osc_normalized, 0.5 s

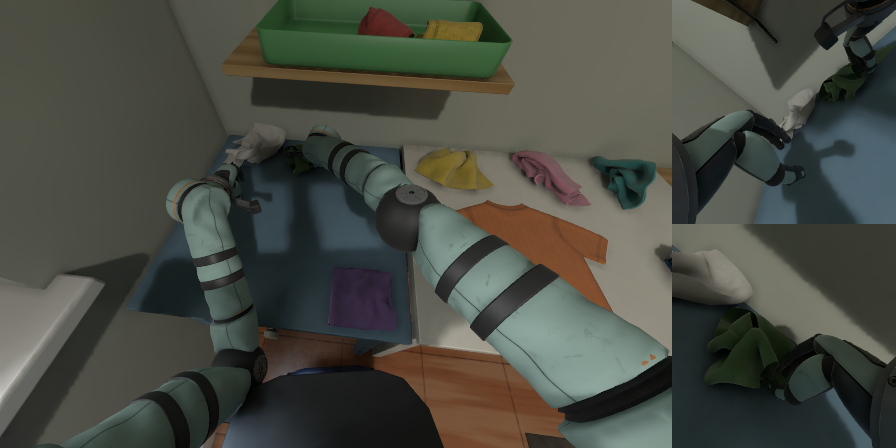R 762 24 753, 16 15 -98, 97 -18 13, 14, tips 14 28 102, 18 54 104, 3 56 104. L 611 214 812, 37 4 -93, -92 -12 -37, 35, tips 13 -16 105, 18 -63 105, 3 -63 105. Base. Head -3 41. Camera 213 -3 1237, 55 -4 -84, -5 -100 1

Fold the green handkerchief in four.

[-0.027, 0.000, -0.002, -0.034, -0.006, -0.004, 0.79, 0.004, 0.049, -0.009, 0.000, -0.035, -0.005, 0.000, -0.016, 0.002, 0.000, 0.002, 0.000, 0.000, 0.000, 0.000, 0.14, 0.000, 0.000, 0.000, 0.000, 0.000, 0.000, 0.000, 0.000, 0.000, 0.000, 0.000, 0.000, 0.000, 0.000]
